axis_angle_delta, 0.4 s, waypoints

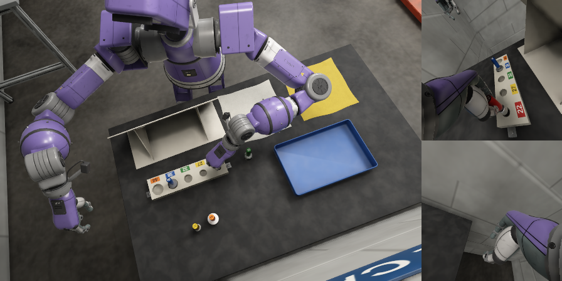R 601 -280 324, 0 0 -100, 100 0 0, 20, tips 15 22 124, 15 72 126, 7 43 74, -10 40 66. L 383 90 105, 0 -1 -100, -58 82 -1, 5, tips 15 -33 123, 16 -62 124, 7 -45 63, -10 -43 57. Base. Camera 698 154 1092, -38 -8 -92, 3 99 -10

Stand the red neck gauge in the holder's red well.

right position: 0.0 0.1 0.0; rotation: -0.15 0.01 0.99 1.0; gripper: 2.0; thumb: 0.0 0.0 0.0; index: 0.0 0.0 0.0; middle: 0.0 0.0 -0.1; ring: 0.0 0.0 -0.2
left position: 0.0 0.0 -1.2; rotation: 0.14 0.20 0.97 0.7; gripper: 0.0; thumb: 0.2 -2.2 -0.9; index: 0.4 2.3 -0.9; middle: 0.0 0.0 0.0; ring: 0.0 0.0 0.0
base: 0.0 0.0 0.0
